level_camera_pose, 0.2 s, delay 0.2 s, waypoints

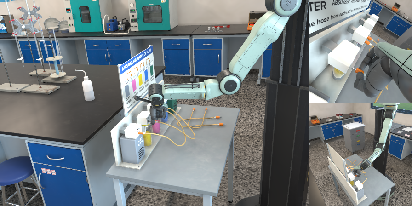R -62 733 1440, -19 98 2, 31 4 95, 0, tips 23 42 128, 24 68 131, 8 54 75, -13 52 67. Base. Camera 895, -3 39 92, 100 9 0
R484683610481598502531504595000t500500500i500500500m500500500r500500500 B500500500

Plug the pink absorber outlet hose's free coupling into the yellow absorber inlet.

R482683611481598502531504595000t502522487i505478485
